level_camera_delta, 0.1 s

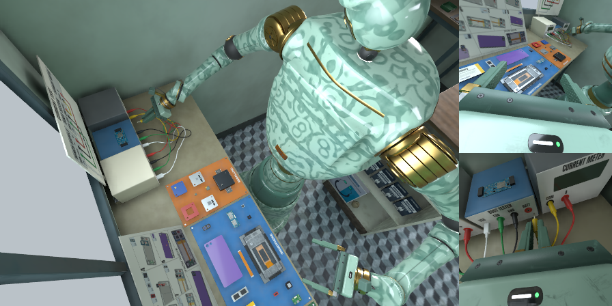R -312 908 601, -77 55 -32, -38 -1 92, 10. L 309 785 22, -88 29 37, 38 -3 93, 110. Base. Camera 961, 6 90 44, 100 -7 0

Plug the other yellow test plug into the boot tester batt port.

R497508492499489500490 L500500500 B500500500
